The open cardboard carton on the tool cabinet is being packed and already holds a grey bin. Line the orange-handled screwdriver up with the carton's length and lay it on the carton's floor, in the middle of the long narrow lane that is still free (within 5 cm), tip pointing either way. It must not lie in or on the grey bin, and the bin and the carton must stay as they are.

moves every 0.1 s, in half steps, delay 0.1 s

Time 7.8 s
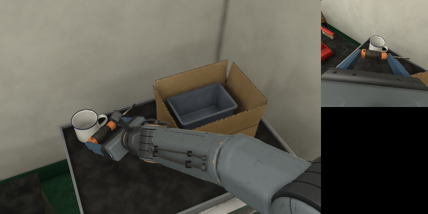C547 R451681392442558558567493574101e545580282

R541396500507514499500
R558412502504516497500
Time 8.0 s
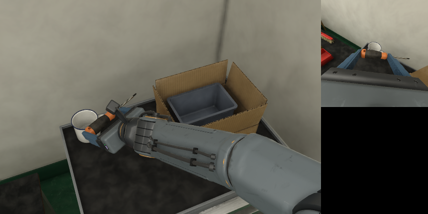C547 R453668392445556562570491571101e548574276

R580426504497520496500
R597442505492522493500
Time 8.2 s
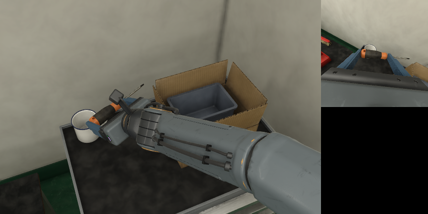C547 R457660392448555565573490567101e553570271

R614458507487522491500
R619476507482522488500
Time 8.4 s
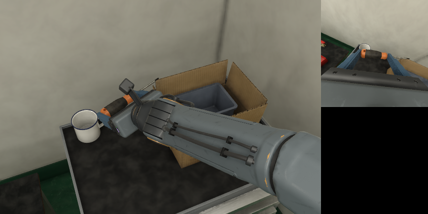C547 R466653392454556569578489561101e558566266

R625488509478524486500
R627498510474522486500
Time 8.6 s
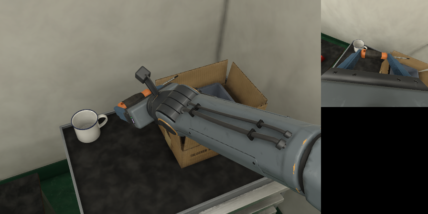C547 R482648393464564568583490554101e562563263

R627508510467520485500
R625520509463520484500
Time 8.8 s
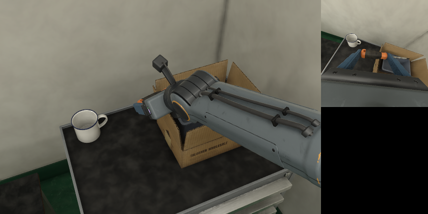C547 R495648393472571564587491548101e566562262

R619530507460518485500
R610540507457516486500
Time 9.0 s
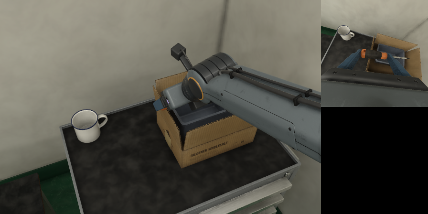C547 R509650394480581555590492543101e568562264

R587546506460512485500
R563550505465508485500
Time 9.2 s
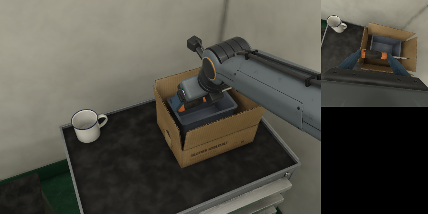C547 R520653395487589543592495539101e569564270

R538546505473506487500
R519536503480502491500
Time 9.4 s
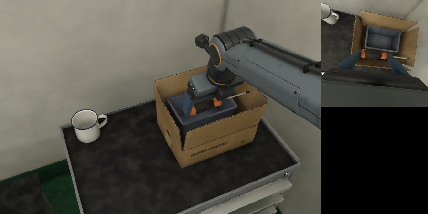C547 R527658395493595531593495537101e569568277

R507520499489500494500
hold
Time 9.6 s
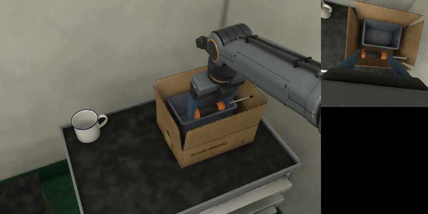C547 R530663395496597523593495536101e568571282

hold
hold
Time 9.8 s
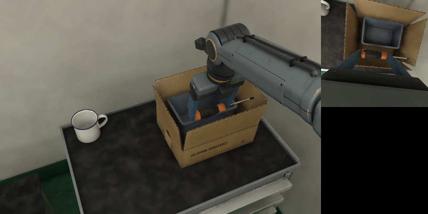C547 R530664395497598521593495536101e567572283

R499516502493500496500
R500532500486500492500
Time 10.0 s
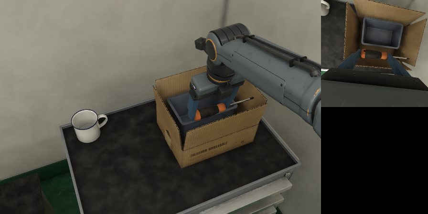C547 R530664395497598522593495536101e567572283

R500554500479500489500
R502568496475498487500
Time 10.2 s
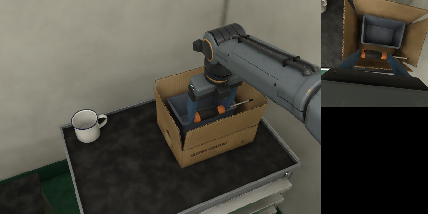C547 R530667395500599516593494537101e566575287

R502588496473498487500
R503594495474500488500
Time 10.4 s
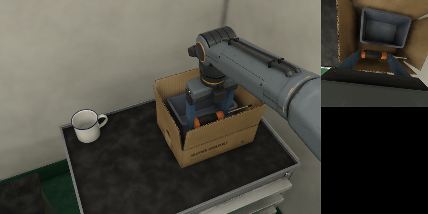C547 R530674395505600507592493538101e563581293

R502592496484500491500
R499586497493500496500
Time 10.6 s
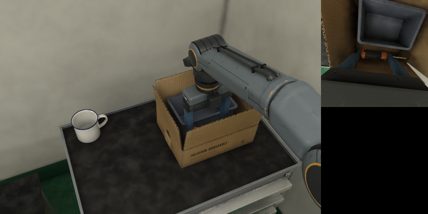C547 R530685394509600497592493539101e560589300

R501570498498500499500
R501556498
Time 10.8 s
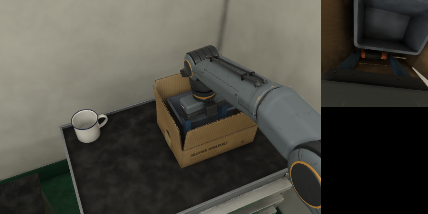C547 R530694394511599494592492539101e558594304

R501544498
R500534500
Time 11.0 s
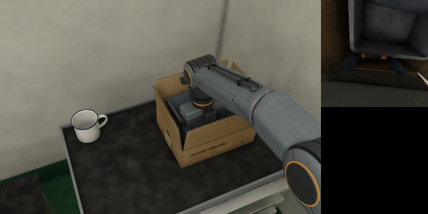C547 R530701394511599493592492539101e558596305

R500526500
R500518500
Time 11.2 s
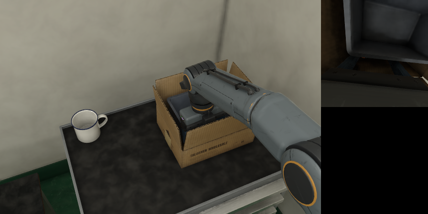C547 R530705394511599493592492539101e558597306

R500518500
hold
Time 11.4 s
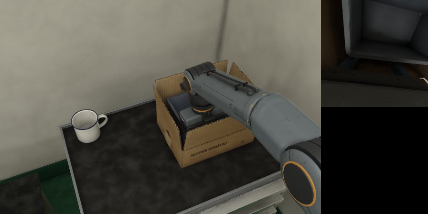C547 R530705394511599494592492539101e558597306

hold
R500518500500500500514
R500518500500500500513
hold
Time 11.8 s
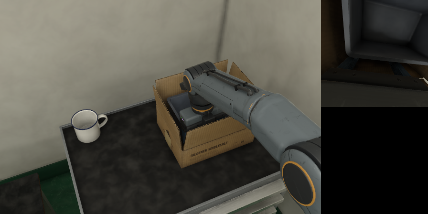C547 R530705394511599493592493539101e558598306

hold
hold
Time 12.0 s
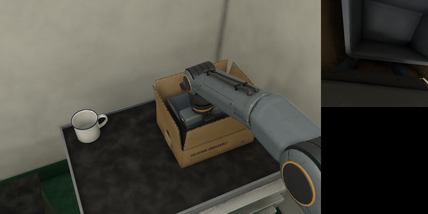C547 R530706394511599493592493539111e558598307

hold
R500496500
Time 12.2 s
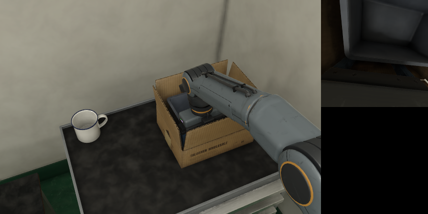C547 R530707394512599493592492539114e557598307

R500474500
R500442500
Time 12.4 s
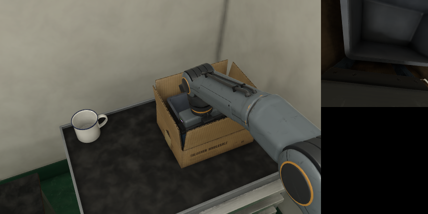C547 R530706394512599493592492539114e557598307

R500414500
R499396502505500503500
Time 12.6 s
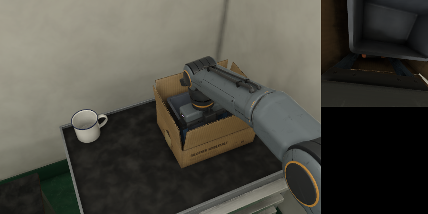C547 R530698394511599494592492539114e558596305

R500386504516500509500
R499382506527500513500
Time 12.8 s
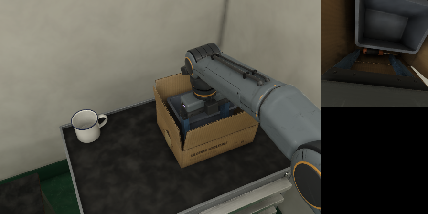C547 R530687394509600497592493539114e559592302

R500384504534502516500
R499386502540502519505
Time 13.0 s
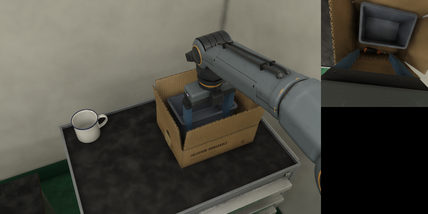C547 R530674395504600508592493538114e562583295

R503384495542500518500
R507392479540500515510
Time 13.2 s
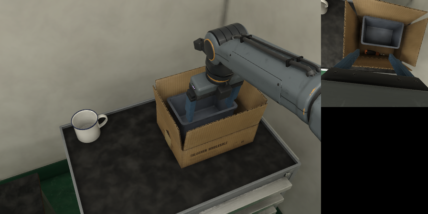C547 R530661395497597524593494536114e567573284

R514406457538500514500
R518428446535500512503
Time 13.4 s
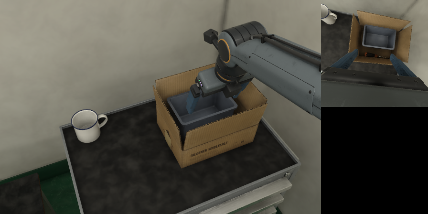C547 R531650392492592538593494535124e571565272

R519450444527500510500
R516472454519500508500
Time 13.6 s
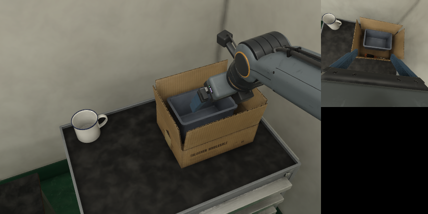C547 R533643386488586549594494534127e576558257

R512482465513500505500
R506490481510500503500
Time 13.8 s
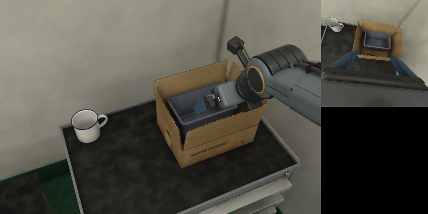C547 R535640381485582555594494534127e580555248

R502498492
hold
